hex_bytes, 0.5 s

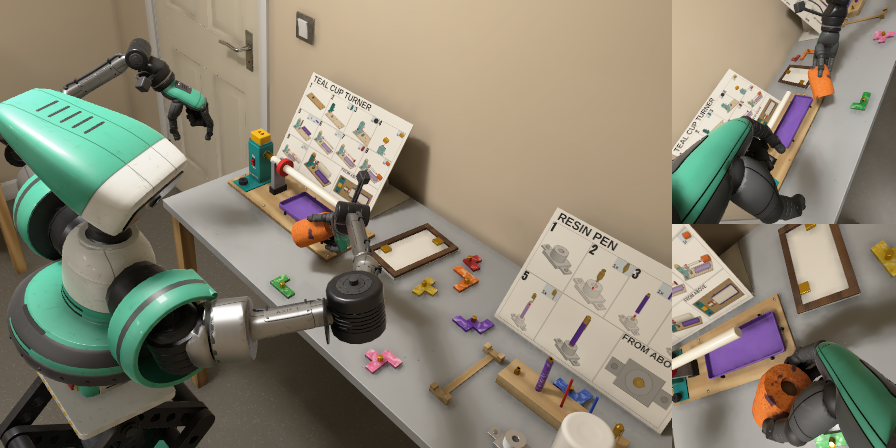R 22 929 1203, -69 44 58, 66 71 25, 58, tips 15 11 125, 21 83 126, 4 85 126, -12 80 122, -27 81 109. L -298 755 1307, -1 100 -1, -99 -1 -12, 37, tips 15 -11 124, 15 -82 125, 6 -43 74, -10 -40 66, -21 -39 59. Base. Camera 1068, 4 61 79, 100 -6 0

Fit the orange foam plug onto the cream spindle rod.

8F39E16C0976B08B9E8CD8008008008008008008008008008008008008008008008008008008008008009D5800800800800800800800800800800800800800800800800800800
